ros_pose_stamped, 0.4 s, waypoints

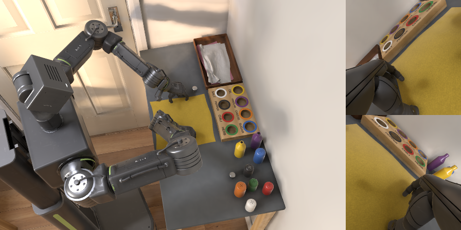R 477 -35 15, 0 0 -100, 96 -28 0, 36, tips 12 6 105, 12 73 106, 5 36 63, -8 34 55, -18 33 50. L 533 155 15, 0 0 -100, -96 28 0, 36, tips 13 -6 104, 13 -73 105, 5 -36 62, -9 -34 55, -18 -33 50. Base. Camera 218 -659 1311, 17 50 -85, 91 -42 -6
right_pose: {position: {x: 0.4768, y: -0.0354, z: 0.0155}, orientation: {x: -0.800, y: -0.600, z: 0.000, w: 0.001}}
right_gripper: {position: 0.0358}
right_thumb: {thumb_x: 0.0125, thumb_y: 0.0061, thumb_z: 0.1046}
right_index: {index_x: 0.0124, index_y: 0.0726, index_z: 0.1056}
right_middle: {middle_x: 0.0052, middle_y: 0.0364, middle_z: 0.0626}
right_ring: {ring_x: -0.0084, ring_y: 0.0338, ring_z: 0.0553}
right_little: {little_x: -0.0179, little_y: 0.0330, little_z: 0.0501}
left_pose: {position: {x: 0.5335, y: 0.1551, z: 0.0151}, orientation: {x: -0.600, y: 0.800, z: 0.001, w: 0.000}}
left_gripper: {position: 0.0362}
left_thumb: {thumb_x: 0.0126, thumb_y: -0.0057, thumb_z: 0.1042}
left_index: {index_x: 0.0129, index_y: -0.0727, index_z: 0.1053}
left_middle: {middle_x: 0.0048, middle_y: -0.0364, middle_z: 0.0620}
left_ring: {ring_x: -0.0086, ring_y: -0.0336, ring_z: 0.0553}
left_little: {little_x: -0.0177, little_y: -0.0331, little_z: 0.0501}
base: {forward: 0.0000, left: 0.0000, turn_left: 0.000}

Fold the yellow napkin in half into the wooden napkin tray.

right_pose: {position: {x: 0.4765, y: -0.0354, z: 0.0100}, orientation: {x: -0.800, y: -0.600, z: 0.001, w: 0.001}}
right_gripper: {position: 0.0355}
right_thumb: {thumb_x: 0.0126, thumb_y: 0.0069, thumb_z: 0.1046}
right_index: {index_x: 0.0125, index_y: 0.0721, index_z: 0.1056}
right_middle: {middle_x: 0.0052, middle_y: 0.0364, middle_z: 0.0627}
right_ring: {ring_x: -0.0084, ring_y: 0.0338, ring_z: 0.0554}
right_little: {little_x: -0.0173, little_y: 0.0328, little_z: 0.0498}
left_pose: {position: {x: 0.5331, y: 0.1553, z: 0.0094}, orientation: {x: -0.600, y: 0.800, z: 0.001, w: 0.000}}
left_gripper: {position: 0.0361}
left_thumb: {thumb_x: 0.0127, thumb_y: -0.0057, thumb_z: 0.1042}
left_index: {index_x: 0.0130, index_y: -0.0729, index_z: 0.1053}
left_middle: {middle_x: 0.0048, middle_y: -0.0364, middle_z: 0.0621}
left_ring: {ring_x: -0.0087, ring_y: -0.0335, ring_z: 0.0554}
left_little: {little_x: -0.0182, little_y: -0.0330, little_z: 0.0493}
base: {forward: 0.0001, left: 0.0000, turn_left: 0.000}
